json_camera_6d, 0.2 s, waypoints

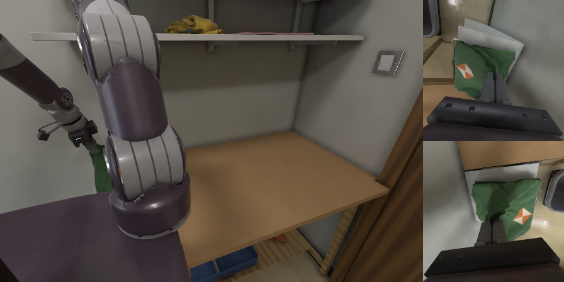R -331 17 751, -19 67 71, 42 71 -56, 7. L -425 29 709, 2 65 76, -43 -68 59, 6. Base. Camera 1322, 0 -89 -46
{"right": {"position": [-0.331, 0.017, 0.751], "rotation": [0.886, -0.199, 0.420, 0.425, 0.711, -0.560], "gripper": 0.007}, "left": {"position": [-0.425, 0.029, 0.709], "rotation": [-0.904, 0.340, -0.260, -0.427, -0.682, 0.593], "gripper": 0.006}, "base": [0.000, 0.000, 0.000]}

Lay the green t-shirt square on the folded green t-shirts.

{"right": {"position": [-0.349, 0.026, 0.803], "rotation": [0.927, -0.122, 0.354, 0.328, 0.722, -0.609], "gripper": 0.000}, "left": {"position": [-0.448, 0.036, 0.771], "rotation": [-0.946, 0.246, -0.209, -0.323, -0.720, 0.615], "gripper": 0.000}, "base": [0.001, 0.000, 0.000]}
